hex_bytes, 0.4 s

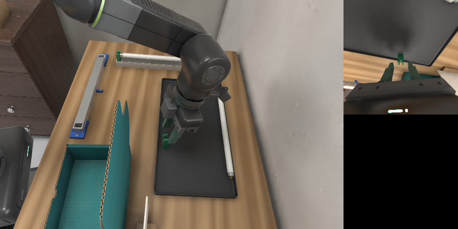R 30 490 308, -23 97 -7, 31 0 -95, 38. Camera 567, 6 80 59, 100 -7 0

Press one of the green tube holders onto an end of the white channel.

7F57F68078157FD853A68
